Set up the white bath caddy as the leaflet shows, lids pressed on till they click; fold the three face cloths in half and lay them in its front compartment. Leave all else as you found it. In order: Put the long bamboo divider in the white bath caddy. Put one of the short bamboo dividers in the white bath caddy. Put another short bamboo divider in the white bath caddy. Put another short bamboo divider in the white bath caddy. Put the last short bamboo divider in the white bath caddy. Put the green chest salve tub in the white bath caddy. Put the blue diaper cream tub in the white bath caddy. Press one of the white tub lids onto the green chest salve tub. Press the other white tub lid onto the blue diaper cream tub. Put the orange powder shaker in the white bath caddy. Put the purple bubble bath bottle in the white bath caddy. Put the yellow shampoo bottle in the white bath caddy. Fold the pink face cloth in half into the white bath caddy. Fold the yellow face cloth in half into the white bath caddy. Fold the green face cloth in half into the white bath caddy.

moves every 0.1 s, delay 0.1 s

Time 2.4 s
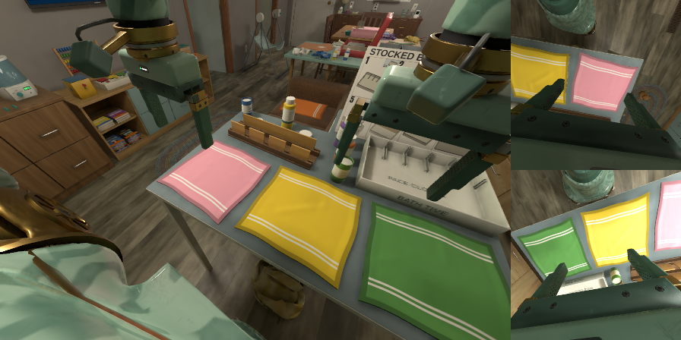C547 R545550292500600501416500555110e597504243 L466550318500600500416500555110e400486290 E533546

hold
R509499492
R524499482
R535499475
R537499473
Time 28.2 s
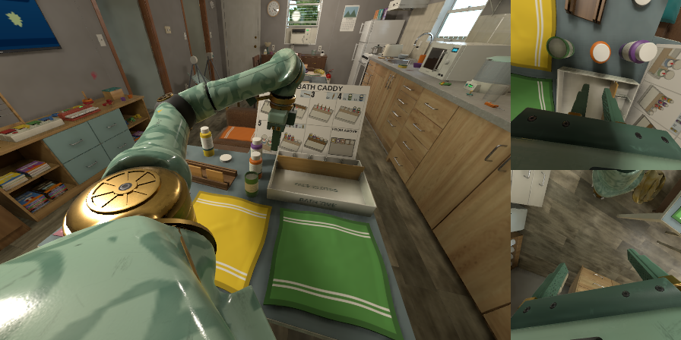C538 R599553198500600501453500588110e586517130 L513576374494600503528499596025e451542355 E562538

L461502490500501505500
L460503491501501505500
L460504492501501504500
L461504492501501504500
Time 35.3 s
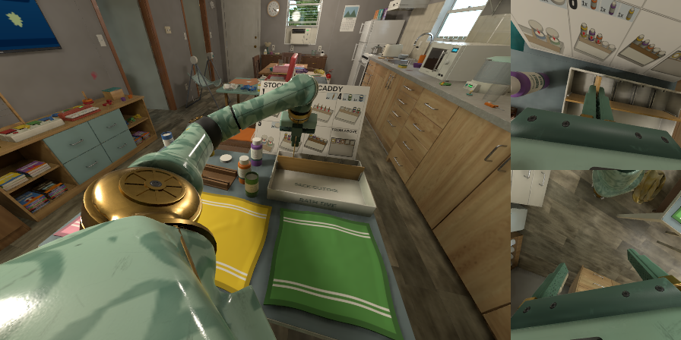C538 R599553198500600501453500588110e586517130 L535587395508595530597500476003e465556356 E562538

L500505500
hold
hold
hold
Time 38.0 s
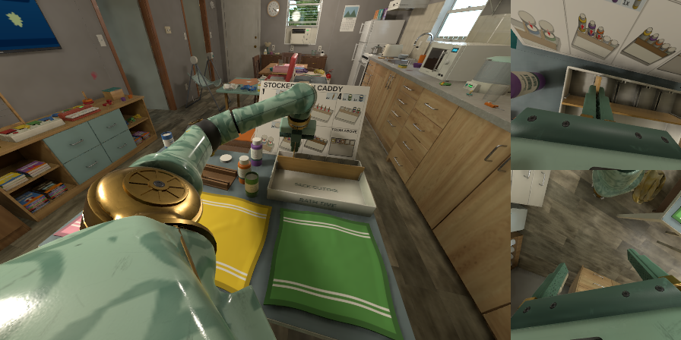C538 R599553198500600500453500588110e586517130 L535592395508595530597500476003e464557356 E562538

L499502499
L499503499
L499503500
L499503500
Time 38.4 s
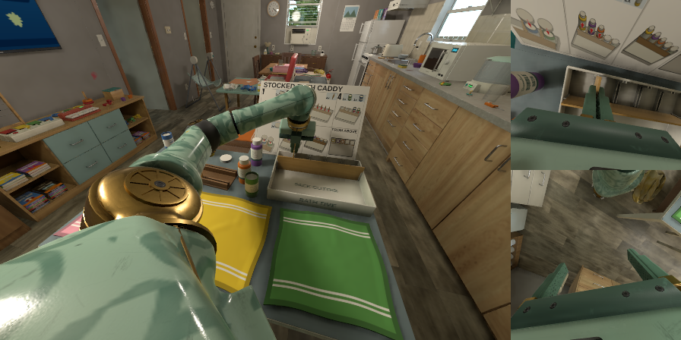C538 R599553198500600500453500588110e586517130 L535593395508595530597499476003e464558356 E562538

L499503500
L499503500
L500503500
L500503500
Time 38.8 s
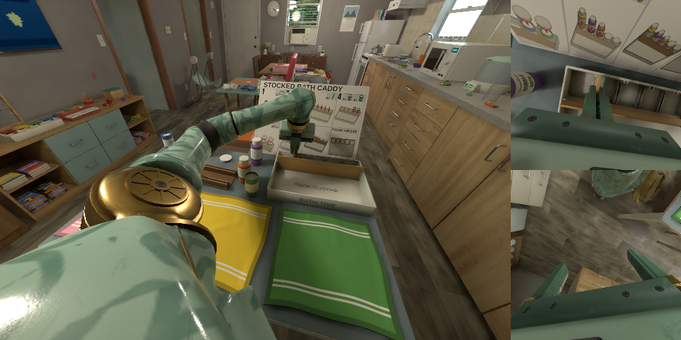C538 R599553198500600501453500588110e586517130 L535595395508595530597499476003e464558356 E562538

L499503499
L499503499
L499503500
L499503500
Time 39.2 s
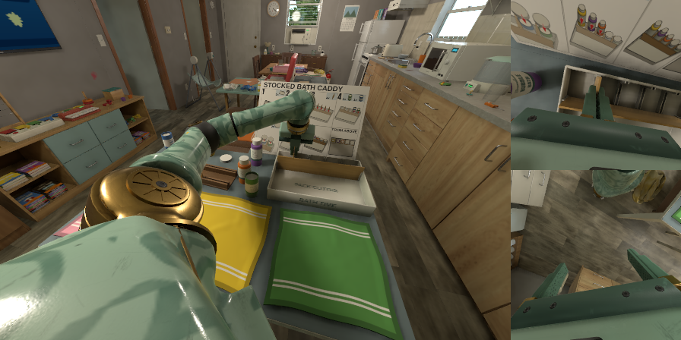C538 R599553198500600501453500588110e586517130 L535596395508595530597499476003e463559355 E562538

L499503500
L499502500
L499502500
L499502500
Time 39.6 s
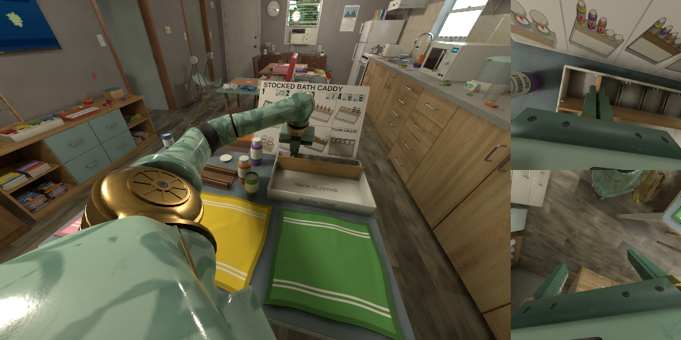C538 R599553198500600501453500588110e586517130 L535598395508595530597499476003e463559355 E562538

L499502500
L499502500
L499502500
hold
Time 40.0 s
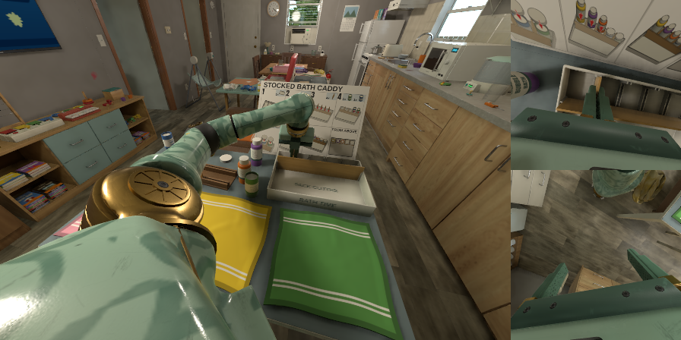C538 R599553198500600501453500588110e586517130 L535599395508595530597499476003e463560355 E562538

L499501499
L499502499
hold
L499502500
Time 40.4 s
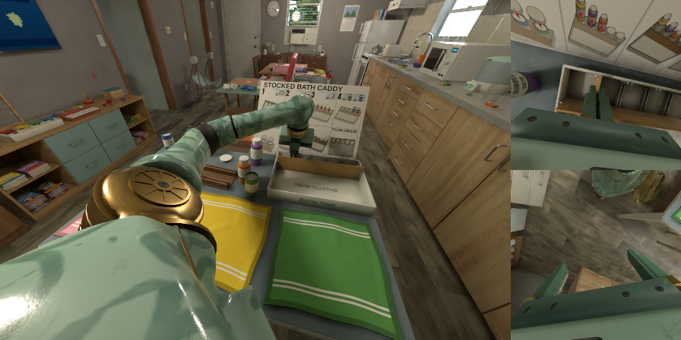C538 R599553198500600500453500588110e586517130 L535599395508595531597499476003e463560355 E562538

L499502500
L499502500
hold
hold
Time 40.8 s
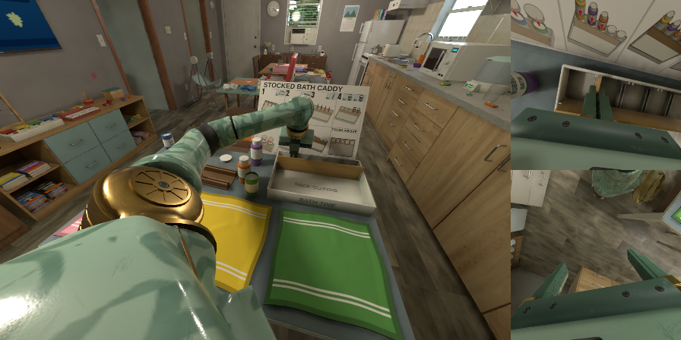C538 R599553198500600500453500588110e586517130 L535600395508595530597499476003e463560355 E562538

L499500499
hold
hold
L499499500
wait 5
L499499499500500500517
hold
hold
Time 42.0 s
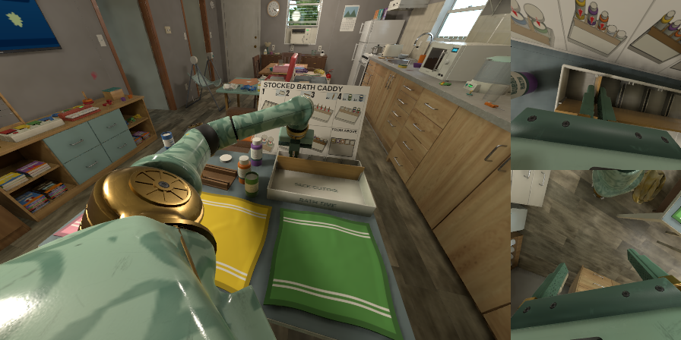C538 R599553198500600500453500588110e586517130 L535600394508595530597499476020e463560355 E562538

L500500500
hold
hold
hold
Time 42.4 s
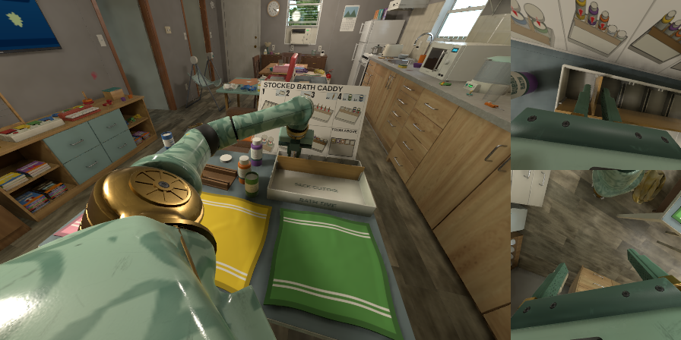C538 R599553198500600500453500588110e586517130 L535600395508595530597500476020e463560355 E562538

hold
L500491499
L499481498501499500503
L496470496500496500500
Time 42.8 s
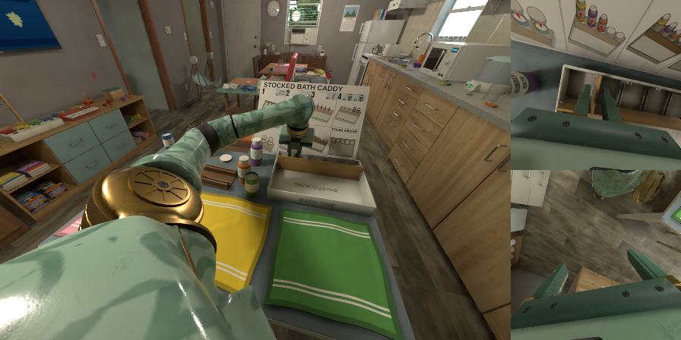C538 R599553198500600500453500588110e586517130 L535598394508595530597499476021e463560355 E562538

L493463494500493500500
L488468492500489500500
L483478491499486500500
L477485491498486500500
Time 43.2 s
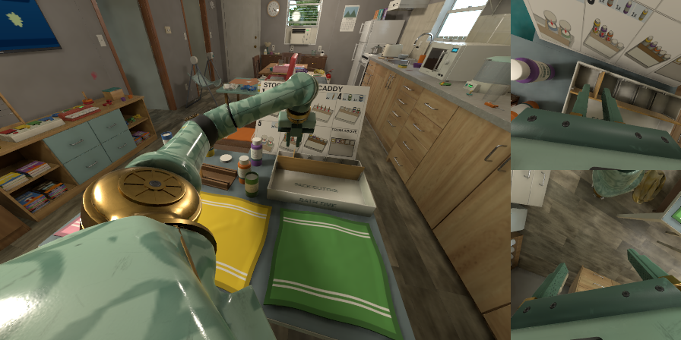C538 R599553198500600500453500588110e586517130 L531583391503595532600499492023e462553356 E562538

L472488491498485500500
L467490490498484500500
L464492490497485500500
L461493490497485501500
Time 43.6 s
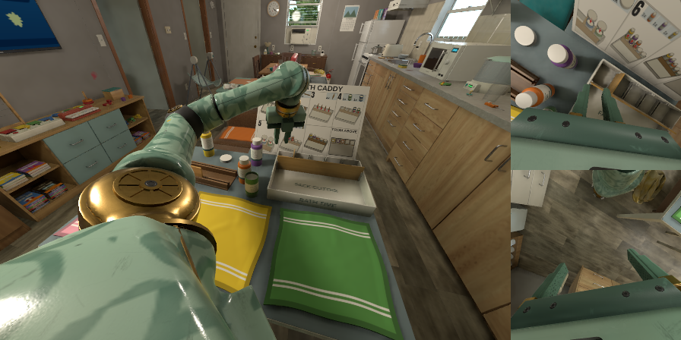C538 R599553198500600500453500588110e586517130 L517579387497596529599498514023e451547355 E562538

L459494490497485501500
L458495490498485500500
L458496490498485500500
L460498491497485500500
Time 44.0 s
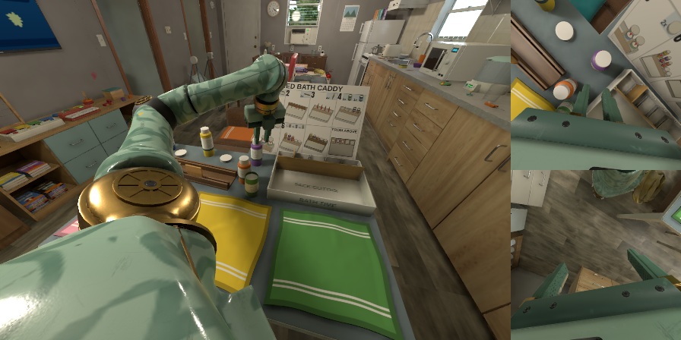C538 R599553198500600501453500588110e586517130 L499576383491596526593499536023e436541350 E562538

L461499491497484500500
L463500491499484500500
L464500491500485501500
L465501491499485501500e477489482
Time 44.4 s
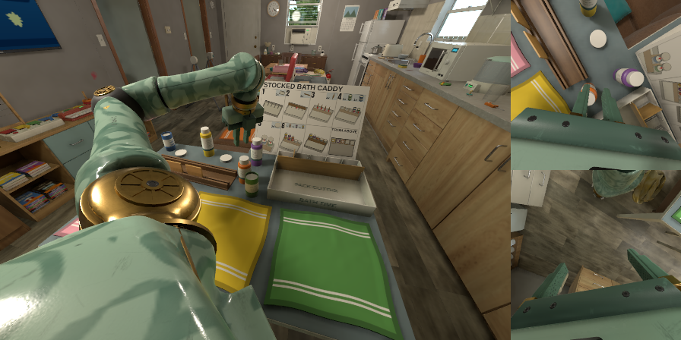C538 R599553198500600501453500588110e586517130 L485576380487597522584499555023e426535344 E562538

L465502492500485501500e478491481
L465504492500485501500
L466504492500485501500
L466505493500485501500
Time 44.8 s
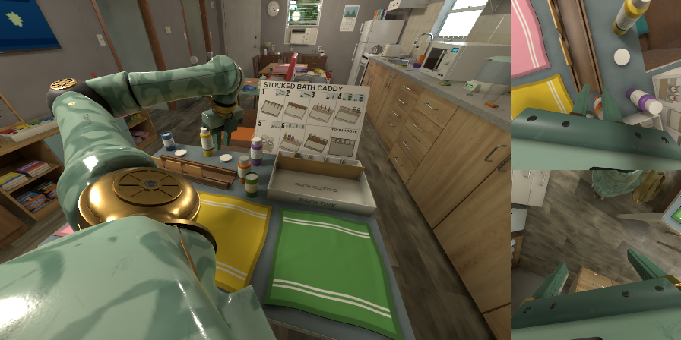C538 R599553198500600501453500588110e586517130 L468577375480596518567500574023e414529333 E562538

L467506493500485501500
L469507494500485501500e485496482
L470509495501485501500e487499483
L470515496501486502500e488499484
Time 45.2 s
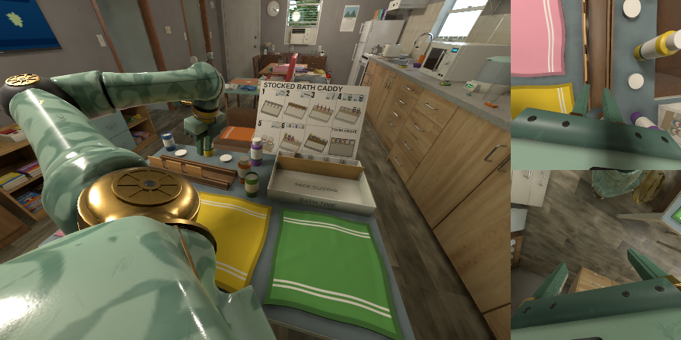C538 R599553198500600501453500588110e586517130 L454581373475596514548500588023e407527324 E562538

L471522497501486502500e491503488
L479529498501489502500
L489533499500493502500
L496529499500497501500
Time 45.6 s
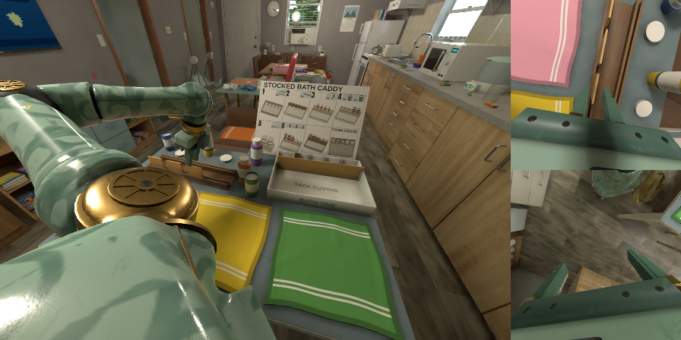C538 R599553198500600501453500588110e586517130 L445593372470595510533500595023e405529322 E562538

L500521500
L500511499
L500503500
L500500500
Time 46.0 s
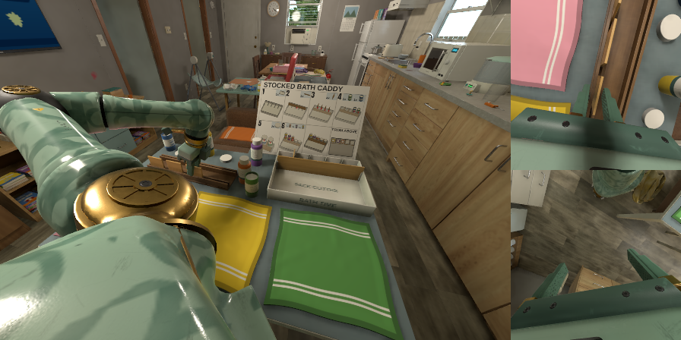C538 R599553198500600501453500588110e586517130 L444599372470595510532500595023e405530323 E562538

hold
L500499500500500500492
L500499501
hold
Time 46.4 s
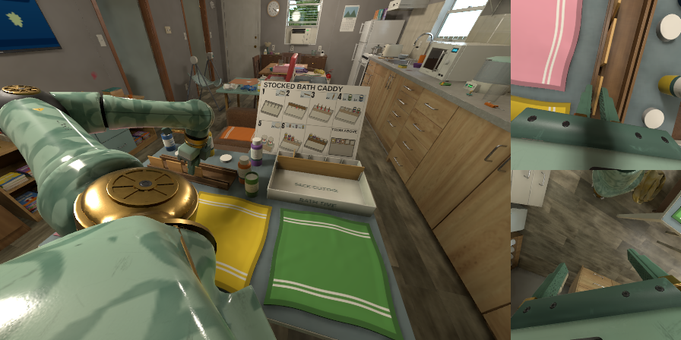C538 R599553198500600501453500588110e586517130 L444599372470595510532500595015e405530323 E562538

L500500501
L500500500500500500485
hold
hold
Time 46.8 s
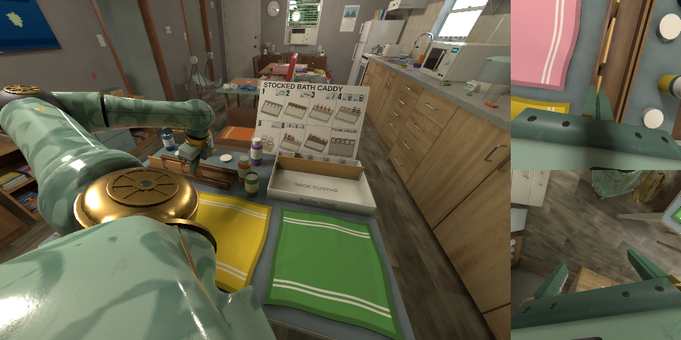C538 R599553198500600500453500588110e586517130 L444599372470595510532500595003e405530323 E562538

hold
L500491500e499501499
L500480500e498498497
L503471500500503499500
L507465500499507498500
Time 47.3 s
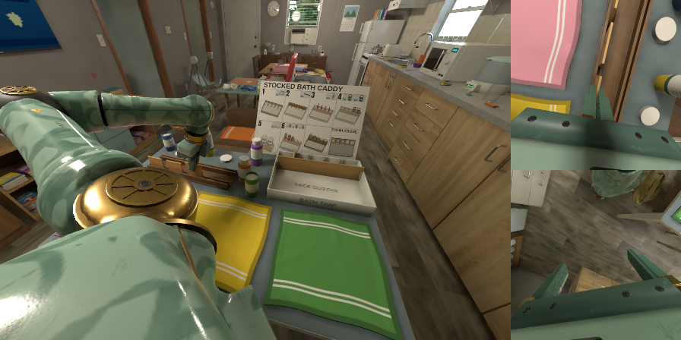C538 R599553198500600500453500588110e586517130 L445594372471595511533500594003e405529322 E562538

L516464501498510497500
L524467502498513496500e506496507
L527477502498514497500e507502511
L528484502499514498500
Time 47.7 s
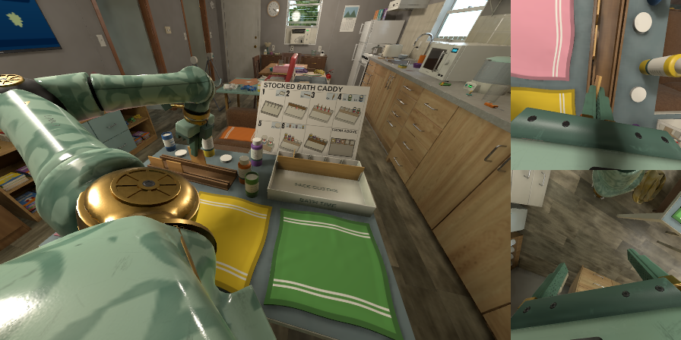C538 R599553198500600500453500588110e586517130 L453579373477597513548500588003e407527324 E562538

L528489501499514499500
L530491501500514499500
L531492502500514500500
L532493502500515500500
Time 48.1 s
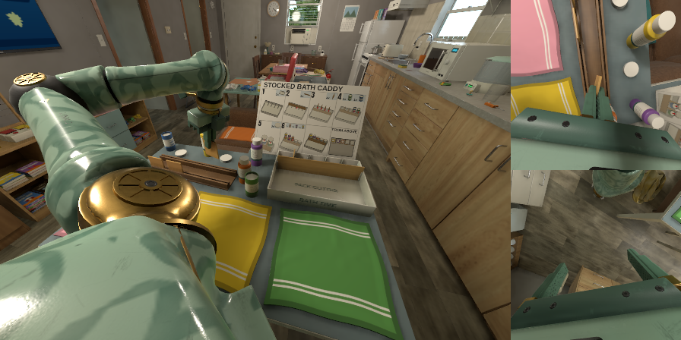C538 R599553198500600500453500588110e586517130 L466574374482597516566500575003e413527332 E562538

L533494502500515499500e519511521
L534494502500514499500
L535495502500514500500
L535497502501514500500
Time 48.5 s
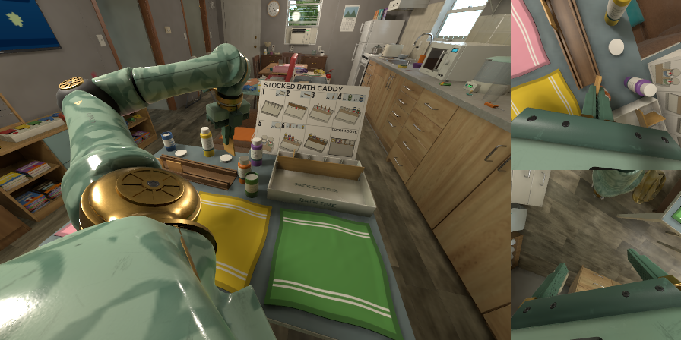C538 R599553198500600500453500588110e586517130 L481571375486597519581500559003e423532341 E562538

L536497503501515500500
L535497504500514500500
L535498505500514500500
L537499505501514499500
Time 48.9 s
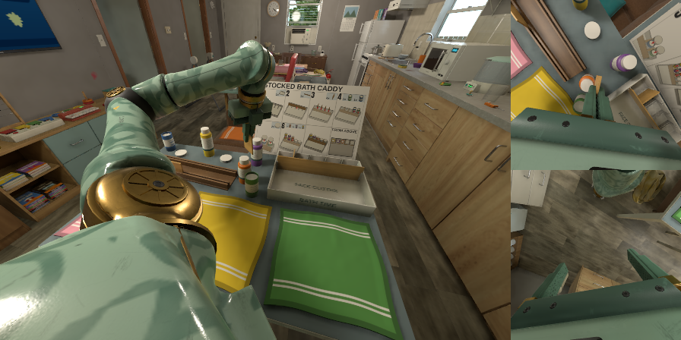C538 R599553198500600500453500588110e586517130 L497570376490597522592500540003e436540350 E562538

L538500507502514499500
L540501509503514500500e538514512
L541502510503514500500e536508509
L542502511503514499500e536504507
